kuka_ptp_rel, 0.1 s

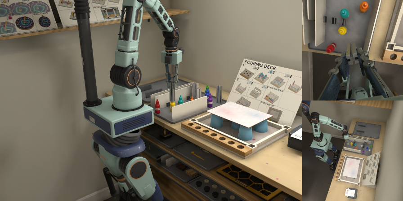R joints -8 9 8 126 -2 45 -6, 380 100 1053, 1 0 -100, 40 -91 0, 23. Torso joints 428. Base. Camera -726 -1227 1647, 55 75 -37, 80 -60 -4

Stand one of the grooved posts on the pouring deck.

PTP_REL {A1 1.23, A2 1.26, A3 -0.94, A4 -3.13, A5 0.15, A6 1.68, A7 -0.75}
GRIP(12.0)
